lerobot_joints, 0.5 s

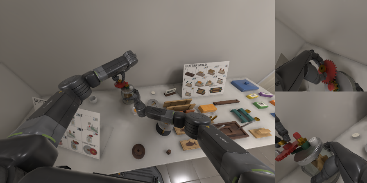R joints 55 5 -95 67 154 41 -4, 576 148 83, 41 83 -37, 90 -44 1, 96, tips 15 -11 122, 21 113 119, 4 112 123, -13 110 120, -28 106 101. L joints 77 18 -72 65 38 -114 111, 593 211 214, 0 0 -100, -24 -97 0, 26, tips 16 -26 124, 24 -68 125, 6 -67 125, -10 -41 66, -21 -39 59. Torso joints 379. Base. Head 7 46. Camera 74 11 653, 69 9 -72, 12 -99 0
{"right_j1.pos": 55.4, "right_j2.pos": 4.8, "right_j3.pos": -94.8, "right_j4.pos": 66.5, "right_j5.pos": 153.9, "right_j6.pos": 41.3, "right_j7.pos": -3.8, "right_grip.pos": 100, "right_thumb_x.pos": 14.9, "right_thumb_y.pos": -11.4, "right_thumb_z.pos": 122.4, "right_index_x.pos": 20.7, "right_index_y.pos": 113.0, "right_index_z.pos": 119.4, "right_middle_x.pos": 4.4, "right_middle_y.pos": 112.3, "right_middle_z.pos": 122.7, "right_ring_x.pos": -12.7, "right_ring_y.pos": 109.7, "right_ring_z.pos": 120.0, "right_little_x.pos": -28.3, "right_little_y.pos": 106.1, "right_little_z.pos": 101.1, "left_j1.pos": 77.5, "left_j2.pos": 18.2, "left_j3.pos": -72.0, "left_j4.pos": 65.4, "left_j5.pos": 38.4, "left_j6.pos": -113.7, "left_j7.pos": 110.6, "left_grip.pos": 27, "left_thumb_x.pos": 15.5, "left_thumb_y.pos": -26.1, "left_thumb_z.pos": 124.3, "left_index_x.pos": 24.1, "left_index_y.pos": -68.3, "left_index_z.pos": 124.9, "left_middle_x.pos": 6.2, "left_middle_y.pos": -66.7, "left_middle_z.pos": 124.9, "left_ring_x.pos": -9.7, "left_ring_y.pos": -40.7, "left_ring_z.pos": 66.0, "left_little_x.pos": -21.2, "left_little_y.pos": -38.7, "left_little_z.pos": 59.3, "t1.pos": 379.5, "forward.pos": 0.0, "left.pos": 0.0, "turn_left.pos": 0.0, "pan.pos": 7.1, "tilt.pos": 45.8}

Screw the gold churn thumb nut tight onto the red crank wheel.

{"right_j1.pos": 55.4, "right_j2.pos": 4.8, "right_j3.pos": -94.7, "right_j4.pos": 66.5, "right_j5.pos": 154.2, "right_j6.pos": 41.3, "right_j7.pos": -3.8, "right_grip.pos": 98, "right_thumb_x.pos": 14.6, "right_thumb_y.pos": 17.1, "right_thumb_z.pos": 125.5, "right_index_x.pos": 20.2, "right_index_y.pos": 102.2, "right_index_z.pos": 123.2, "right_middle_x.pos": 4.3, "right_middle_y.pos": 100.4, "right_middle_z.pos": 124.5, "right_ring_x.pos": -12.5, "right_ring_y.pos": 104.5, "right_ring_z.pos": 121.4, "right_little_x.pos": -28.2, "right_little_y.pos": 106.4, "right_little_z.pos": 101.4, "left_j1.pos": 77.0, "left_j2.pos": 30.8, "left_j3.pos": -75.2, "left_j4.pos": 83.6, "left_j5.pos": 40.5, "left_j6.pos": -95.6, "left_j7.pos": 86.4, "left_grip.pos": 8, "left_thumb_x.pos": 15.7, "left_thumb_y.pos": -38.6, "left_thumb_z.pos": 121.7, "left_index_x.pos": 22.7, "left_index_y.pos": -62.7, "left_index_z.pos": 124.2, "left_middle_x.pos": 6.2, "left_middle_y.pos": -59.8, "left_middle_z.pos": 123.5, "left_ring_x.pos": -9.7, "left_ring_y.pos": -40.7, "left_ring_z.pos": 64.6, "left_little_x.pos": -20.5, "left_little_y.pos": -38.8, "left_little_z.pos": 58.5, "t1.pos": 379.1, "forward.pos": 0.1, "left.pos": 0.1, "turn_left.pos": 0.0, "pan.pos": 7.1, "tilt.pos": 45.6}
